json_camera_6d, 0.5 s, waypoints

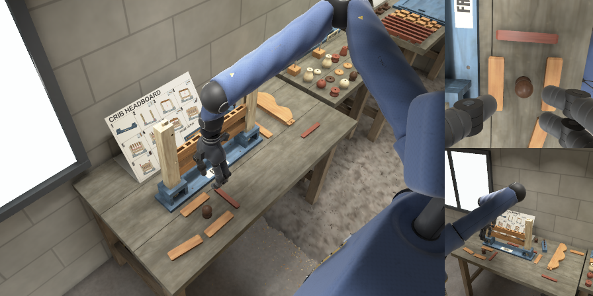R -42 100 1265, -3 71 70, 71 51 -48, 44, tips 0 -34 176, 15 33 178, -15 33 178. Base. Camera 1889, 1 -68 -74
{"arm": {"position": [-0.042, 0.100, 1.265], "rotation": [0.701, -0.483, 0.525, 0.712, 0.508, -0.484], "gripper": 0.044, "thumb": [0.000, -0.034, 0.176], "index": [0.015, 0.033, 0.178], "middle": [-0.015, 0.033, 0.178]}, "base": [0.000, 0.000, 0.000]}

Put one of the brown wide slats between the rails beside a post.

{"arm": {"position": [-0.039, 0.270, 1.288], "rotation": [0.703, -0.521, 0.484, 0.711, 0.512, -0.482], "gripper": 0.044, "thumb": [0.000, -0.034, 0.176], "index": [0.015, 0.032, 0.178], "middle": [-0.015, 0.032, 0.178]}, "base": [0.000, 0.000, 0.000]}
